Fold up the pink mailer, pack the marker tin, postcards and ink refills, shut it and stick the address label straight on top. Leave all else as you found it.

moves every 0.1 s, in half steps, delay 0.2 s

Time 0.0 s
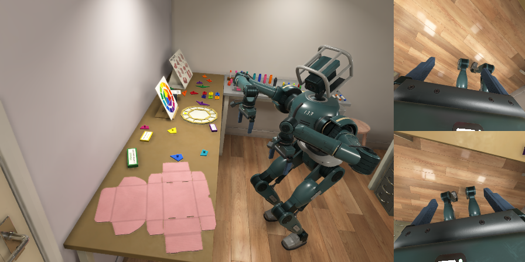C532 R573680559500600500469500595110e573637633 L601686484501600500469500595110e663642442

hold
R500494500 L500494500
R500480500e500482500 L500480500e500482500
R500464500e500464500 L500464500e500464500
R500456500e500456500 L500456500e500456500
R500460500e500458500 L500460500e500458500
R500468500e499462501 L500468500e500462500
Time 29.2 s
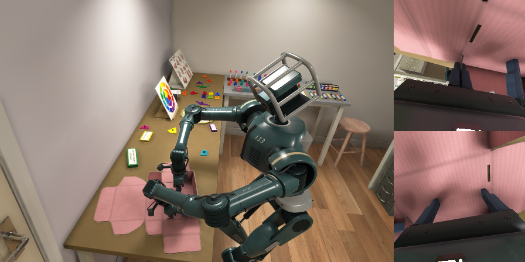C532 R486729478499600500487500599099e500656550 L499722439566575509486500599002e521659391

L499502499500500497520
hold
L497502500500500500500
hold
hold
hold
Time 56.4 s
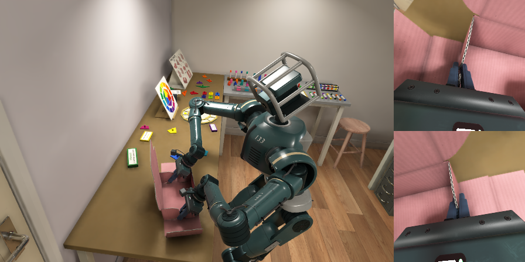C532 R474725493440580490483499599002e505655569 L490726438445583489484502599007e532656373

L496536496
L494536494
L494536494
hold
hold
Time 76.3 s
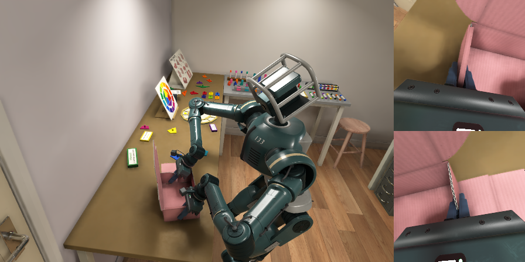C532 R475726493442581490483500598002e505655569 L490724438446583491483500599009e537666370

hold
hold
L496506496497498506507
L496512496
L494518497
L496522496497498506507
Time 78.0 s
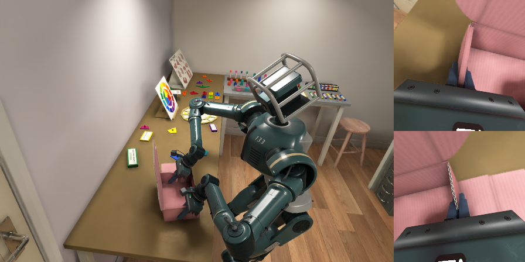C532 R475726493442581490483500598002e505655569 L490724438445583490484501599009e537666371

R503526503500500492500
R504528501500500492500
hold
R503526503500500494500
hold
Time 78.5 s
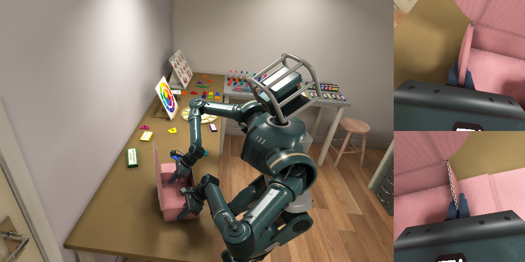C532 R475726493444582490483500598003e505655569 L490724438445583490484501599009e537666371

hold
R503526503499500496490 L497528497497498503508
L497516497499498504510
R503526503500500497500 L496504499499498504506
L496494499500498506500
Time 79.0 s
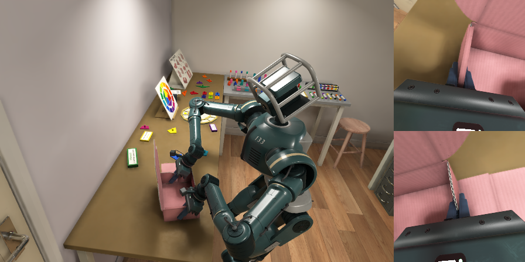C532 R475726493445583490483500598003e505655569 L490724438445583490484501599013e537666371

R504526504 L496494499
R507528504
hold
hold
hold
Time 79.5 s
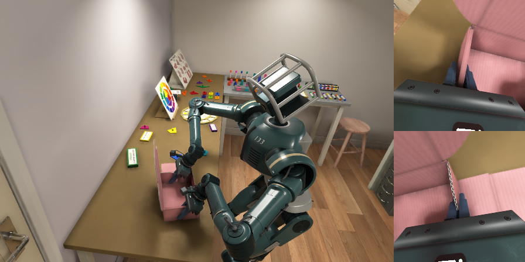C532 R475726493445583490483500598002e505655569 L490723437444582490483500599015e537666370

L497512500
L497522500497500500497
L499530499
L497536497
L497538497
L497540497
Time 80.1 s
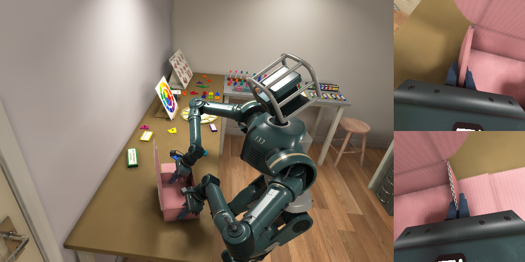C532 R475726493445583490483500598002e505655569 L489724437443582490483500599012e537666370

L496542496
L496544496
L494546494
L494548494
hold
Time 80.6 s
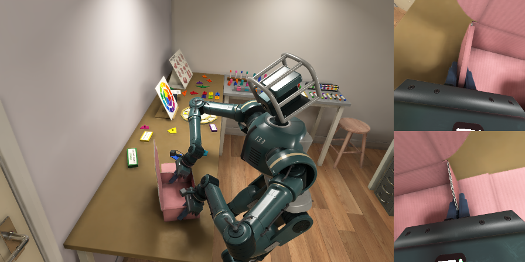C532 R475726493445583490483500598002e505655569 L490725438445583491484499599012e537666370

L494548494493498507500
hold
hold
L494532494
L493518496491498508500
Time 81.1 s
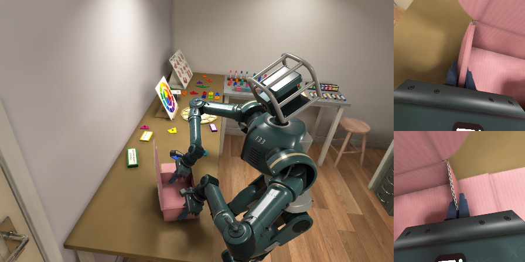C532 R475726493445583490483500598002e505655569 L490725438446584492484499599012e537666370

L493504496
L493494498491498508494
L494494500
L494498500496498507500
hold
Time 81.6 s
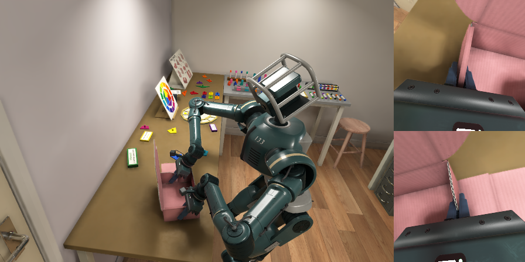C532 R475726493445583490483500598002e505655569 L490724437446584490484502599010e536666371

L494500497496498507497
hold
L494502497497498506500
L494500497506498509500
L494500497514498509500
R507532504 L494496497511498509500
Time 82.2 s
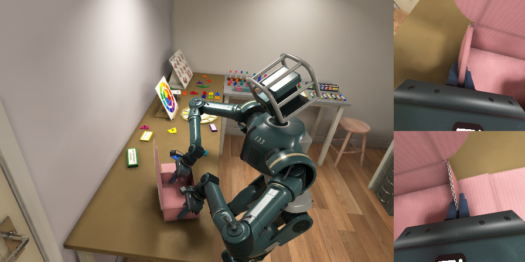C532 R475726493445583490483500598002e505655569 L490723438446583490484501599009e537665371

R507534504500500494500 L496496499507500507504
R507538504
R508542506
R508544506500500492500
R508548506
hold
R508548506
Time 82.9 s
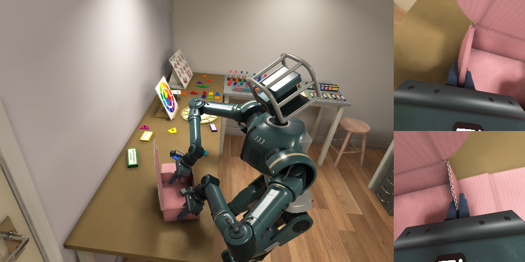C532 R476726493445583491483500599002e505655569 L490724437445583492483498598009e538666369

hold
hold
L496502499497500506500
L496508499487500504509
L496514499
L496520499494498503510
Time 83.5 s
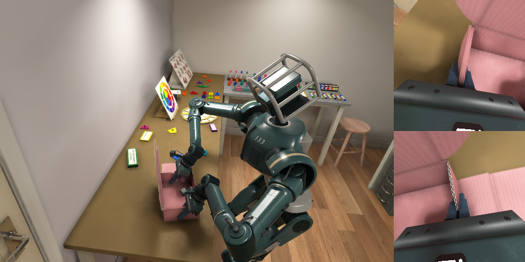C532 R476726493446583491483500598002e505655569 L490724437445583491484500599009e538666370

L497526497496498501503
L496528499
L496532499
L496534499
L496538499497498503500
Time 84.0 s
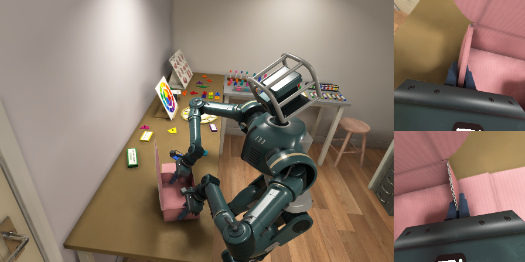C532 R476726493446584491483500599002e505655569 L490724437444582490484501599012e537666370

L496540499
L497544497497498503500
L496546496
L496546496
hold
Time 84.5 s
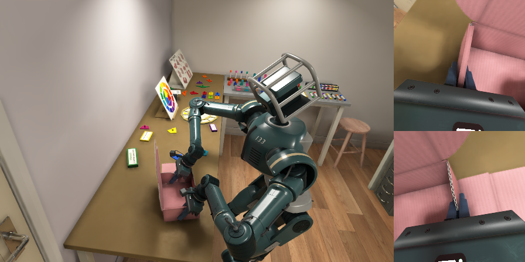C532 R476726493446584491483500599002e505655569 L490725437445583491484500599012e537666370

hold
L494530497496496507500
L494516497496496507503
L494502497497498508500
L493490498
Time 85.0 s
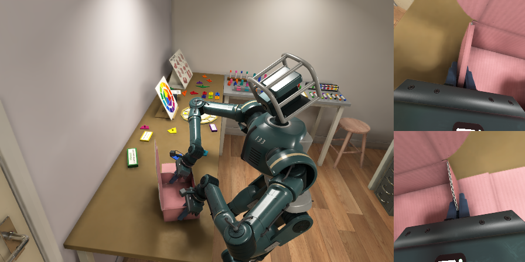C532 R476726493446584491483500599002e505655569 L490725437446584492484500599014e537666370

L494478497496498507500
L496466499493500504500
L499466499493500501500
L499468499493500501500
L499482499496500499500
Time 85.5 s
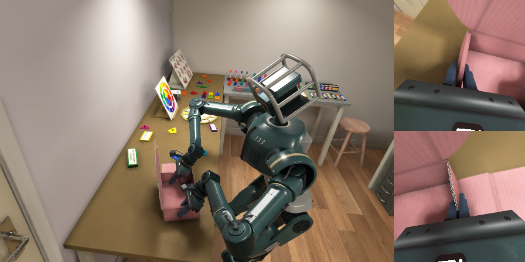C532 R476726493446584490483501598002e505655569 L490718437444582489484503599016e537664370

L497496500
hold
L496504499500498500484
hold
L496504499499500499500
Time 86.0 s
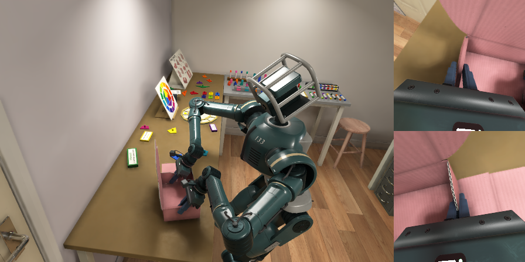C532 R476726493446584490483500598002e505655569 L490715437444582487483505599016e535662371

L497502497
L499504496500498500500
L497504497508498500500
L497504497518498502500
L496502499527498505500
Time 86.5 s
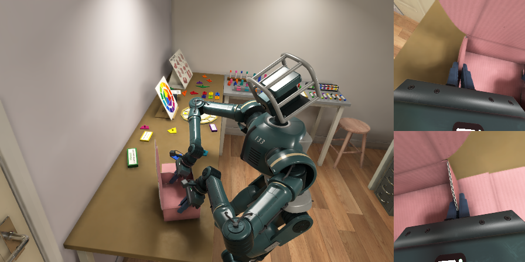C532 R476726493446584490483501598002e505655569 L490715437443582489484502599008e536662370

L496498499531498506500
L496498499531498506500
L496498499530498505500
L496498499521500505500
hold
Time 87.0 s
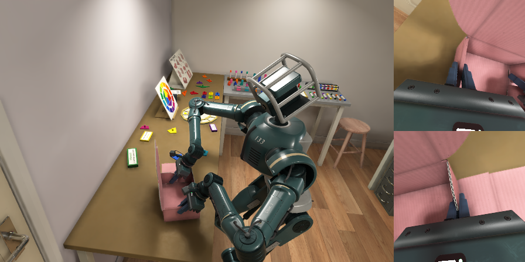C532 R476726493446584491483500599002e505655569 L490715438441581505484482597011e544663364

hold
R504536504500500497506 L494498497507498502500
R503528503500500500500
R500518503499500504500
R497508500498500507510
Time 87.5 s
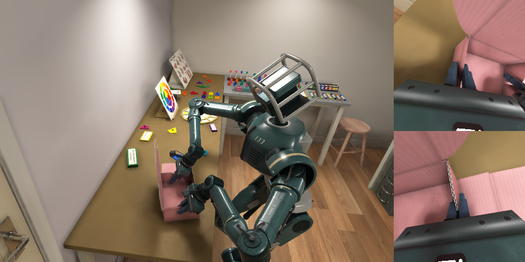C532 R476726493446584491483500599003e505655569 L490715438440580509484477596012e547664362

R493500498497500517506
R490494498494500525500 L499498499507498502500
R490494501495498527504
R490494501497498525497
R496500501497500517500
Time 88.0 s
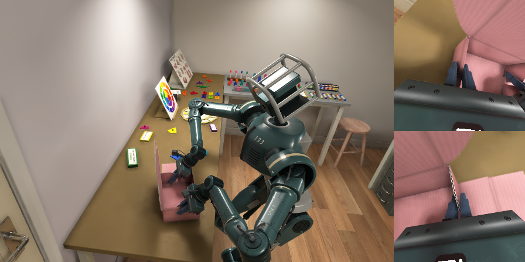C532 R474724492437577489483500599007e505656569 L490715437440580509484477596012e547664361

R499506501498500507497
R500508503500500503497
R500510503500500503497
R503514503500500497500
R506520503502500490500
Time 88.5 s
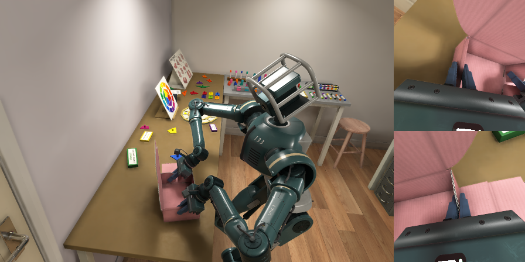C532 R473723492431571488483500598003e505657569 L490715437440580509484477596012e547664361

R508524503503500486500
R510530504502500482500
R513534504503502477506
R514538506505500476500 L499500501
R513536504503500477500
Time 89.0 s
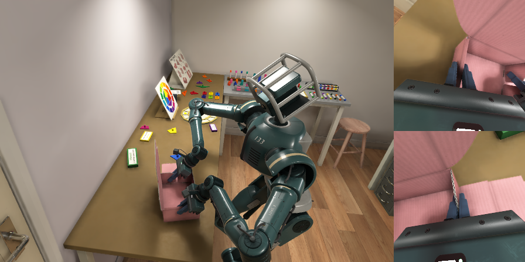C532 R474723492435575488482500598003e505656569 L490715437440580509484477596013e547664362

R514538506502500479500
R513534504502500484500
hold
hold
L497500503496500499510e486492511
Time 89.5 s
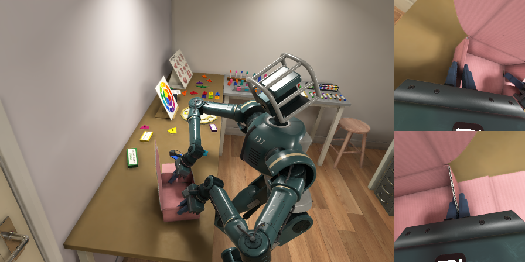C532 R475725492444582490482500598003e505655569 L490715437440580509484477596013e547664361

L497502506484500498514
L496504510482498495500
R510528504 L497508508482498495510
L498504507482500495500
L500504506482500495500
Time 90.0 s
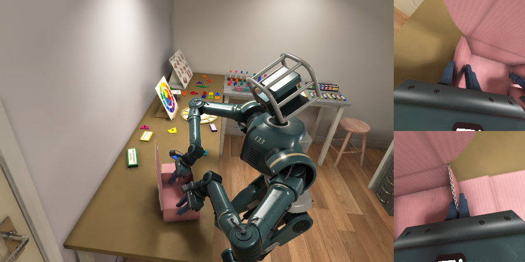C532 R475725492445583490482500598003e505655569 L489715439442581499483489598031e541662366

R510530504 L499504504489500497500
R510530504502500493500
R511532503
hold
R510534504500500494500
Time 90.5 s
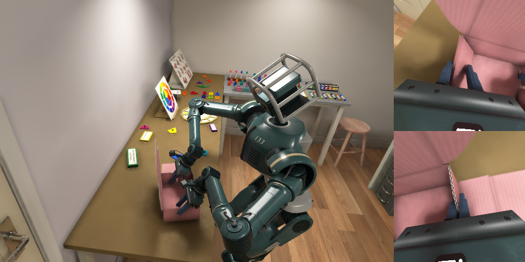C532 R475726492445583490482500598003e505655569 L489715439443582490483500599032e535662371

hold
R511534506500500494500
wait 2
R510536504502500493504
R511538506
R511538506
R511540506500500492500
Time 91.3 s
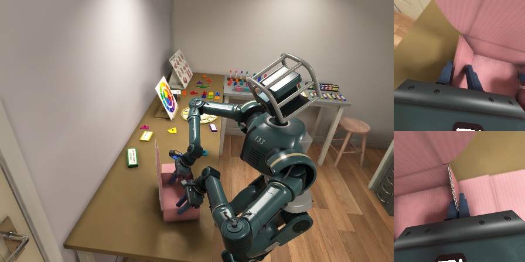C532 R475726492446584491482500598003e505655568 L489715439443582490483500599032e535662371

R513542504
R513544504
R513546504500500492500
R513546504502500490500
hold
R511546506
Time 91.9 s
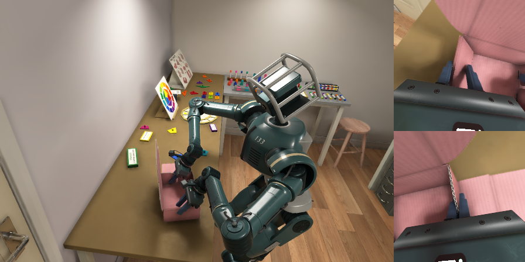C532 R475726492447584491483500598003e505655569 L489715439443582490483500599032e535662371

R511546506500500494500
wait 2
R510542504499500499490
R510540504499500501500
R507538504498500507500 L499502504
R507534504497500511500
R506532503497500514500
R506530503495500518500
R506530503
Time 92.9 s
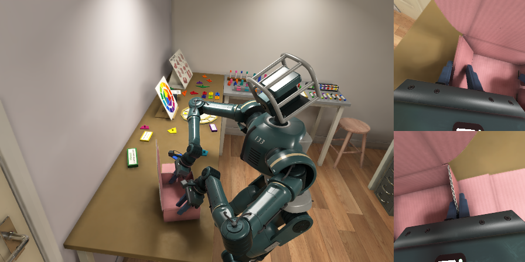C532 R475726492448585491483500599002e505655568 L489715439443582490483500599032e535662371

hold
hold
R508534503500500503500 L499516501490500498500
R510536504501500496500 L499528501482500495500
R510536504500500494500 L499536501479500495500
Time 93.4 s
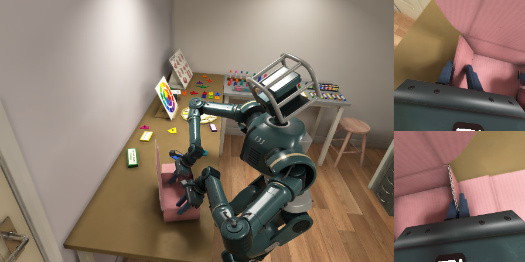C532 R475726492445583490483500599002e505655569 L489715439443582490483500599032e535662371

L499534499479500495489
L500526497
L500520500500502497490
L499516504511500500490
L498512507520500503490
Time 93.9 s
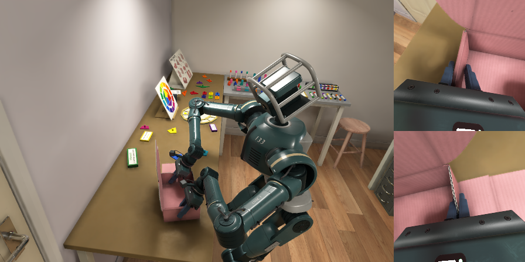C532 R475726492445583491483500599002e505655568 L489720437445580476483517597024e531663377

L497508508524500505492
L498506507521500505493
L497504506517498503495
L497504506513498502495
L499504504508498500495
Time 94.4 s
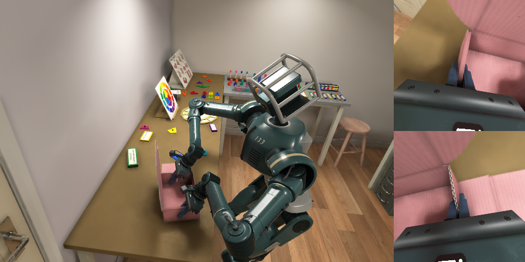C532 R475726492445583491483500599002e505655568 L489721437443582491484500599009e537664369

L499504504507500502495
hold
hold
hold
hold
L497508503504500501507
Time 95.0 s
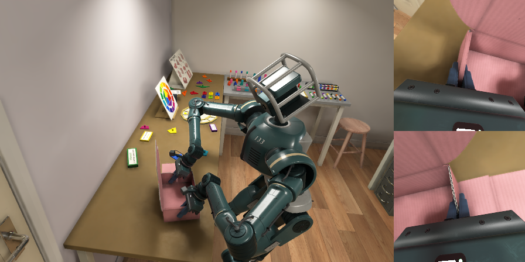C532 R475726492445583491483500599002e505655568 L489721437443582492483498599008e538664369

L499514501500500500500
L500518500496500499507
L500524497492498497500
L500528497
L501532499496496496507
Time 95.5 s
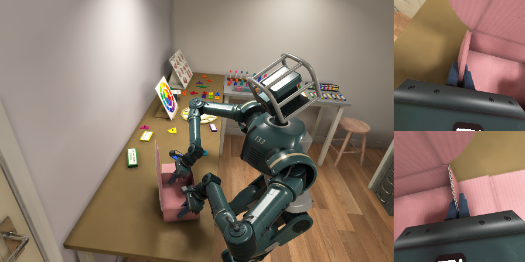C532 R475726492445583491483500599002e505655568 L489721437442581491484500599009e538664369

L500532497
L499532499
L499534499
L499538499
L499542499
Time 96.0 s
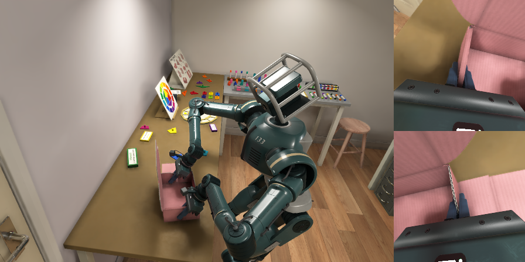C532 R475726492445583491483500599002e505655568 L490723437443582490484501599009e537665370

L499544499
L497544497
hold
hold
L497542497497498503510
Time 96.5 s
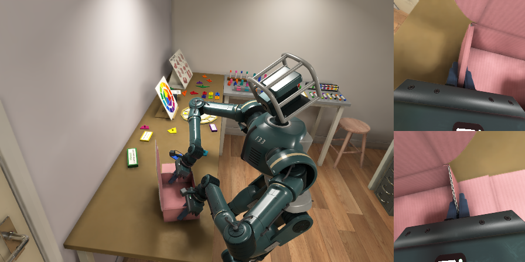C532 R475726492445583491483500599002e505655568 L490724437445583490484501599009e537665370

L497542497497498503504
L496540496
hold
L494540494
L494544494
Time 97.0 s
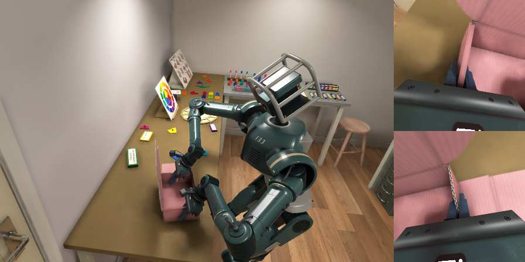C532 R475726492445583491483500599002e505655568 L490725437446584491484500599013e537665370

L494546494
L494548494
hold
hold
hold
L493538493
